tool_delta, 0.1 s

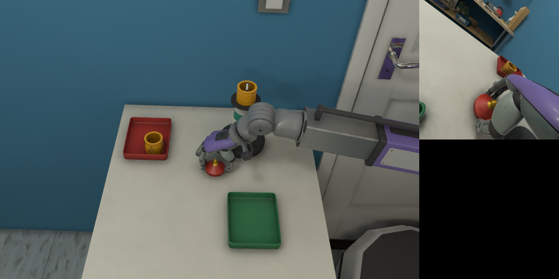R 32 954 830, 0 100 0, -97 0 26, 49, tips 16 15 122, 24 78 123, 5 78 123, -9 30 73, -16 31 63. Camera 970, 1 71 70, 100 -2 0

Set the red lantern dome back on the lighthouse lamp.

R500500500500500500485t502533489i498481497m501481495r500499496l500499496
